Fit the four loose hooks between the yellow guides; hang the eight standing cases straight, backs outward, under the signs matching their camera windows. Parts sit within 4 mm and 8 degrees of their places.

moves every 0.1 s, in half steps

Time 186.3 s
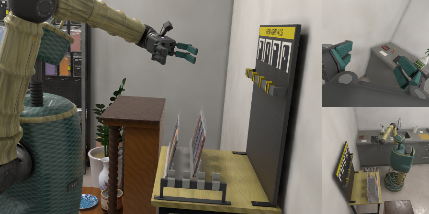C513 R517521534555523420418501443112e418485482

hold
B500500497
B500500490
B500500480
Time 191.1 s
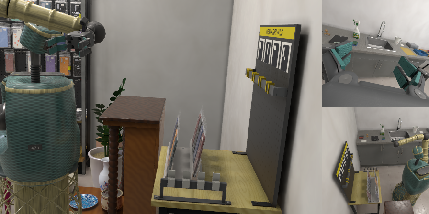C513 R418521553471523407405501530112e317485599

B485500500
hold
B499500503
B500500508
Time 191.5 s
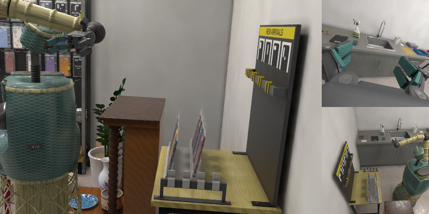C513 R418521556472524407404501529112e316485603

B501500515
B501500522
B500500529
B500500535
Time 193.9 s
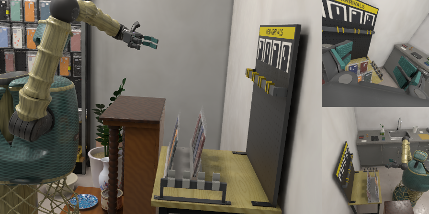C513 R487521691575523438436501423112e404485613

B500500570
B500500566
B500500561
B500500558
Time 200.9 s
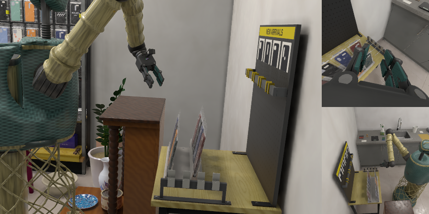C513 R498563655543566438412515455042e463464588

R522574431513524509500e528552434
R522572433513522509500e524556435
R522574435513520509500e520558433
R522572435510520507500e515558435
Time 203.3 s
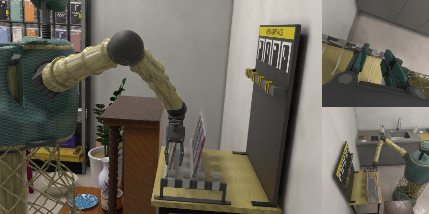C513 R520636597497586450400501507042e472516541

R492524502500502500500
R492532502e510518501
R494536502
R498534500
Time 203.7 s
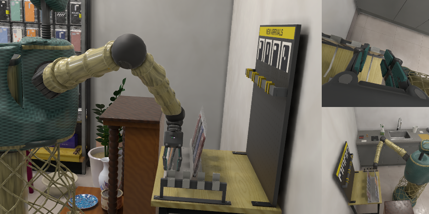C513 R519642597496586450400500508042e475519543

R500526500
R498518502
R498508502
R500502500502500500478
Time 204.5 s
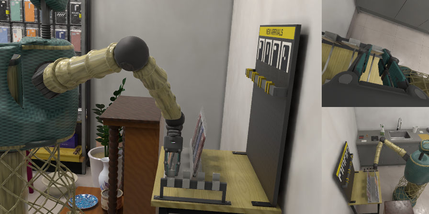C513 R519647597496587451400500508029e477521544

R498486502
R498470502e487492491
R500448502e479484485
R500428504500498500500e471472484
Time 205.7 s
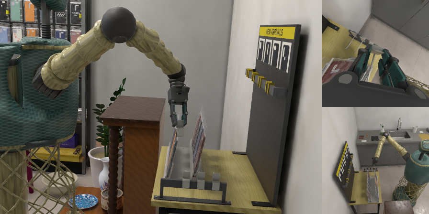C513 R526594615509587451402500481029e466497548

R547412588500468500500e515452561
R549418589500466500500e517458561
R553422591500464500500e517462561
R557426593502462498500e517468559
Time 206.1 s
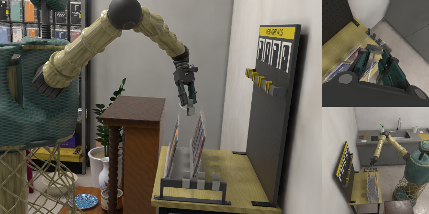C513 R537576635521587455410499457029e470486562

R561430595502460498500e519474557
R563434595500458498500e521480559
R565436597500456498500e523486559
R567440594502458500500e523490555
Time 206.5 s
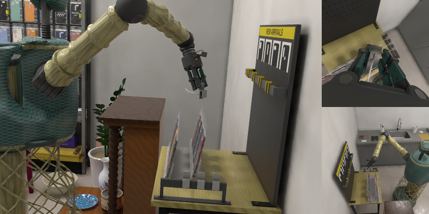C513 R551561656534587464427499431029e474482575

R571440592502460500500e525494557
R575444592502460498500e527498559
R577446592502462498500e527502561
R579446594502464498500e530506566
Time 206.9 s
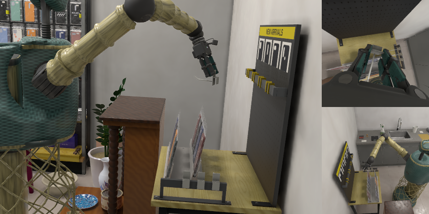C513 R567548677542588476451499413029e480481590

R581450592500466498500e532510570
R583450590500470496500e534514576
R587456585502474496500e533520582
R591458585502476498500e533526590
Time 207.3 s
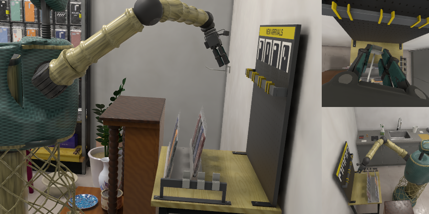C513 R585537697546588486472500404029e488484608

R595460583502478498500e535532600
R596466577500480496500e534538604
R594478563500482496500
R583488546502486496500
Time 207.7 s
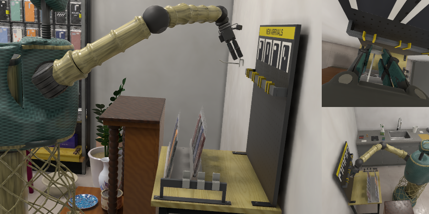C513 R603530713547588493486500401029e495492631

R561494525502492496500
R539498510500496496500
R518500501
R506500500
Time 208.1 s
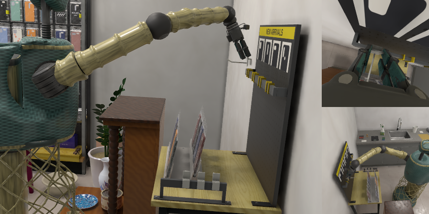C513 R615529719549587496492500400029e497498642

R502500500500500500500
R500500500
R500500498
R500502498
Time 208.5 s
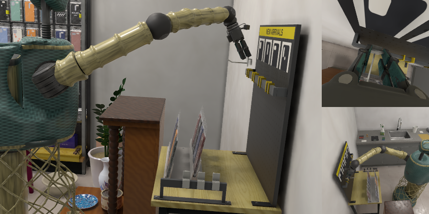C513 R615530719549587497492500400029e497498642

R502512500
R504524504500500498500
R506526504
R506520502e508514500
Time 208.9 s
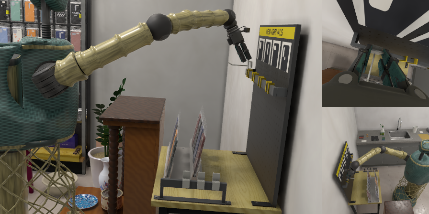C513 R616534719549587496492500400029e498499641

R508512500e508516504
R510506499e506512508
R508508500
R502516500
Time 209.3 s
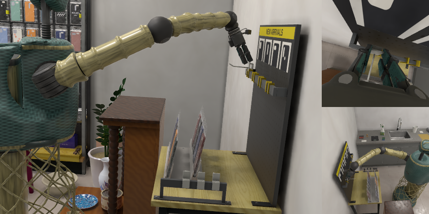C513 R618536719549587497492500400029e499502642

R500528500
R498534500
R496530500
R496522500
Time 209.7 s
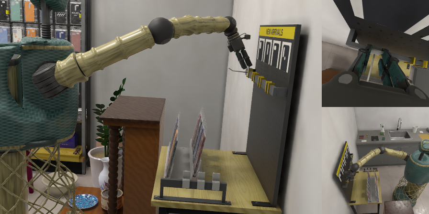C513 R617543719549587496492500400029e500503640

R498510500
R498504500
hold
hold
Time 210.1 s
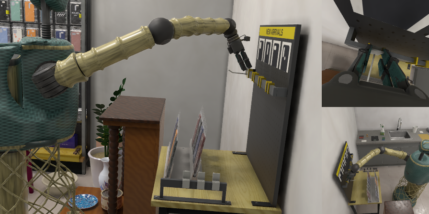C513 R617544719550587497492500400029e500503639

R498498500500500500514
hold
hold
hold
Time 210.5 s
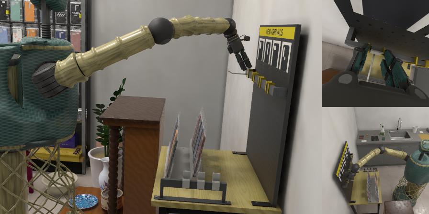C513 R617544719550587497492500400043e500503639

hold
R496488502
R488476499
R469468488500504500500
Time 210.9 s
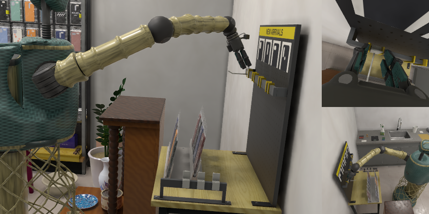C513 R615541718549587496492500400043e500501639

R448470473500508500500e487464449
R433490454500510500500
R427514438500514502500
R426530430500518502500e475466409
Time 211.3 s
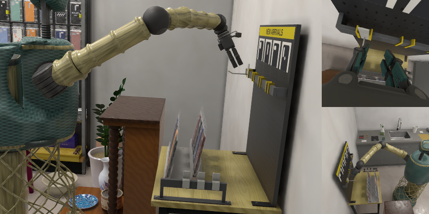C513 R603540709550587493484500401043e495492623

R428534432500518502500e477476415
R430538430498520502500e478480423
R432542428498522502500e476482429
R436544425500524502500e476488435
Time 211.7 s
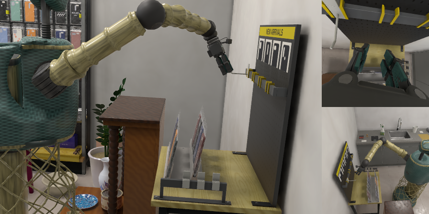C513 R586549692548586484468500405043e490487605

R438546425500526502500e479492439
R440548425500530502500e481494447
R442552425500532502500e481494453
R444554425498534502500e484500455
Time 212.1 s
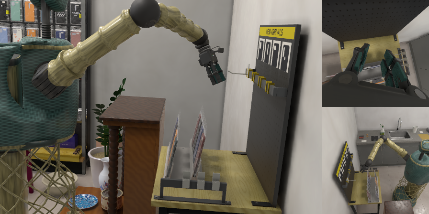C513 R573560675543586474447501415043e485485592

R446554425498534502500e488504459
R450556425500536502500e488506461
R452558426500538502500e490508464
R452560426498538502500e492510466
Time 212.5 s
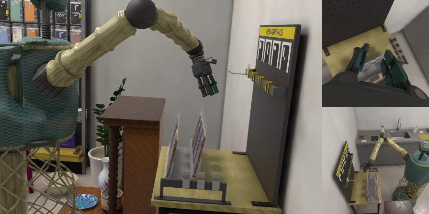C513 R562573658535587464427501432043e482486582

R454560426500538502500e494512464
R456562426500538502500e496518462
R458564426500538502500e496520464
R460566426498536502500e496524464
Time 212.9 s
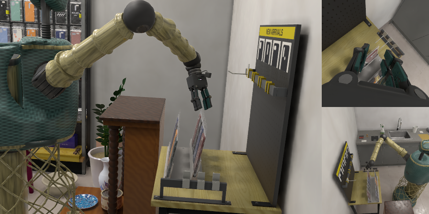C513 R553585644524587457412501453043e480490574

R462564428498534500500e496526462
R464566430500532500500e496528460
R466568428500530502500e496530458
R466570428500528502500e496534458
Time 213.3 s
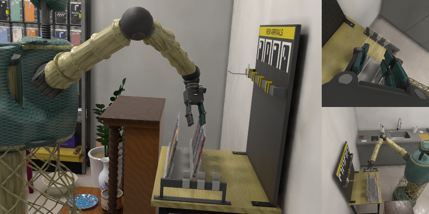C513 R544602625511587451402500478043e479496564

R470572430500524500500e494536458
R472572431498522500500e494538458
R472572431498522500500e496540460
R476574433500520500500e494540460
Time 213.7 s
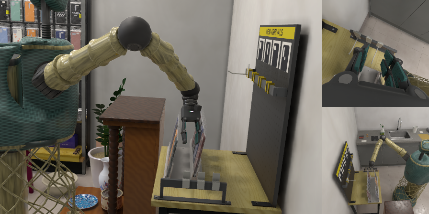C513 R538618610503587450400500495043e478505555

R478576435500516500500e494542462
R483574443500514500500e498540470
R487568453500512500500e501536478
R490552466500510500500e501528486
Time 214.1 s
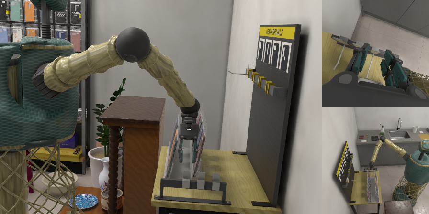C513 R535633598497587450400500505043e477514548

R495530482500506500500e502516492
R498512492
hold
R498498502
hold
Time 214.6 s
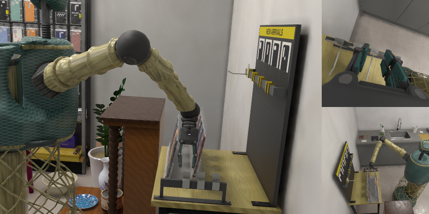C513 R534637596496587450400500508043e478516547

hold
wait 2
R500498504
hold
hold
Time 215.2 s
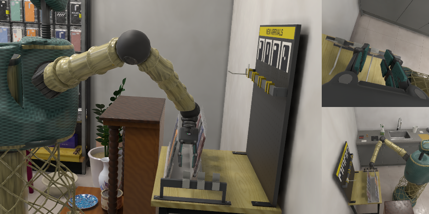C513 R534637596496587450400500508043e478516547

hold
R498510500
R496522500
R498534502
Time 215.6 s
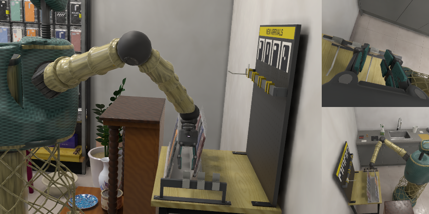C513 R534640596496587450400500508043e479516548

R500538502e514520507
R498534502
R498526502
hold
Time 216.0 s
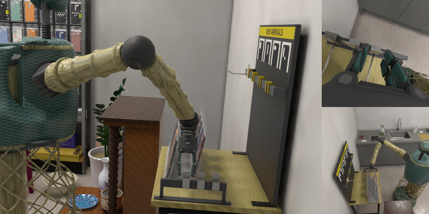C513 R534647596496587450400500508043e482520550

R500502502
hold
R498498500500500500477
hold
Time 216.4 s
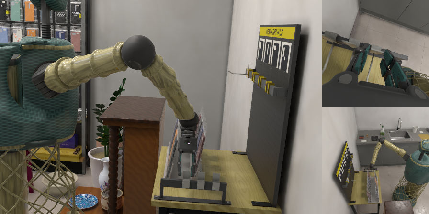C513 R534647596496587450400500508031e482520550

hold
hold
R500492502
R500480502
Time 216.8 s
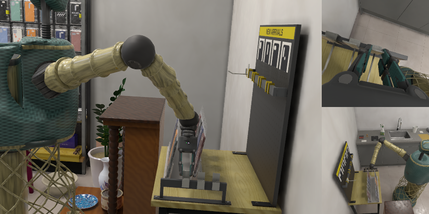C513 R534646596496587450400500508029e482520550

R500460502e485486489
R500440504e477478485
R507424516500496500500e480468495
R516416531500488500500e488462509
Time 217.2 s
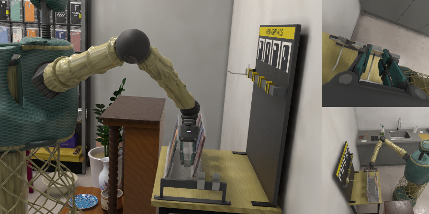C513 R535635597497587451400500506029e477515548

R526412543498484500500e495456520
R531410550498482500500e497456526
R531412552500480500500e498458528
R535412552500478500500e498458528
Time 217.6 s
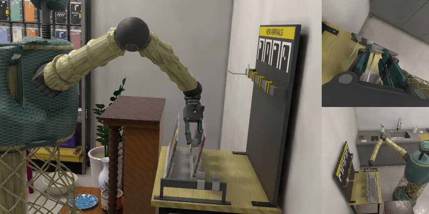C513 R542613609505587451401500490029e476505553

R535414552500474500500e498460530
R535416554500472500500e498464528
R537416556500470500500e498466528
R539416556500466500500e497468526
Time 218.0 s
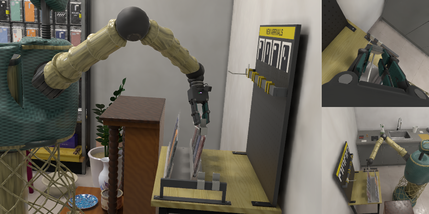C513 R551594621515587453405499468029e476497559

R539420556500464500500e495470524
R539422556500464500500e495472522
R539426554500464498500e497478520
R539428552500462498500e497480516
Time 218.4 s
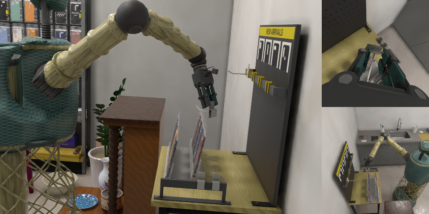C513 R560577633528587459418499443029e475491564

R539432552500462500500e499482518
R541432554502464500500e501486518
R541434556502464500500e503490518
R543432556500462498500e505488522
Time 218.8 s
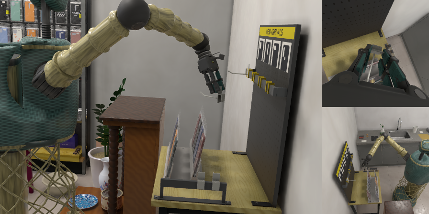C513 R569562645537587469437499422029e475487569

R547432558500462498500e507490526
R549430561500464500500e512492531
R554432563500466500500e516494537
R556436563502468498500e518496541
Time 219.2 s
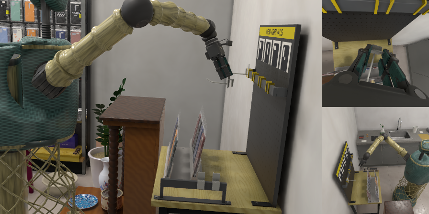C513 R580547659544588480460499408029e478485576

R559438563502470498500e523498547
R561440563500474498500e527502553
R565446563500476498500
R571452562502478498500
